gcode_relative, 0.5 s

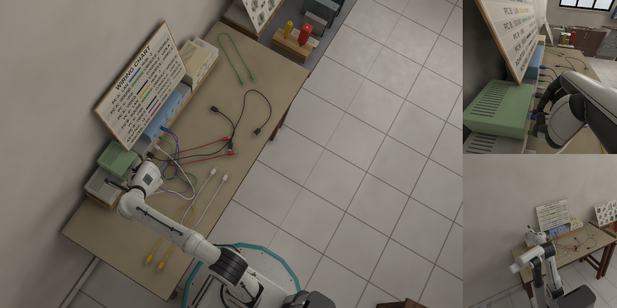R 667 -167 122, 48 -8 -87, -17 -99 0, 0, tips 21 52 154, 27 77 157, 9 64 90, -15 61 79, -31 59 72. Base. Camera 135 172 1973, 13 -31 -94, -85 -52 6

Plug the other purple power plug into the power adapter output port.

G91 G1 X6.3 Y-0.2 Z-0.8 A-0.1 B-2.2 C-4.7 S0.0
M100 (thumb) -0.1 1.1 -1.4
M100 (index) 0.4 -1.3 -0.7
M100 (middle) 0.0 -0.3 -0.9
M100 (base) -0.3 0.1 0.0
